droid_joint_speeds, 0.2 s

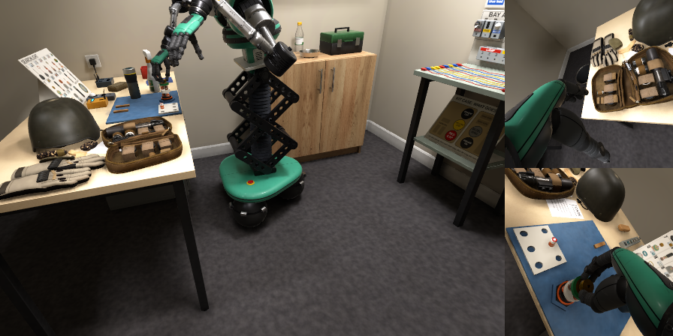R joints 113 35 -119 120 53 -46 69, 453 -6 870, 0 0 -100, 83 56 0, 17, tips 15 32 124, 24 62 125, 7 66 126, -10 41 57, -22 41 52. L joints -12 54 57 133 54 -106 33, 346 478 1032, 0 1 -100, -85 -53 -1, 96, tips 15 12 123, 21 -106 124, 4 -106 125, -12 -107 122, -28 -104 102. Torso joints 229. Base. Camera 388 1541 1207, -19 -84 -51, -97 25 -5

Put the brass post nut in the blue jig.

[0.21, -0.01, -0.35, -0.32, 1.20, 1.00, -2.06, 0.98, 0.000, 0.000, 0.000, 0.000, 0.000, 0.000, 0.000, 0.000, 0.000, 0.000, 0.000, 0.000, -0.003, 0.009, -0.008, -0.05, -0.05, -0.04, 0.01, -0.06, 0.06, -0.01, 0.00, 0.000, 0.000, 0.000, 0.000, 0.000, 0.000, 0.000, 0.000, 0.000, 0.000, 0.000, 0.000, 0.000, 0.000, 0.000, 0.023, 0.000, 0.000, 0.00]
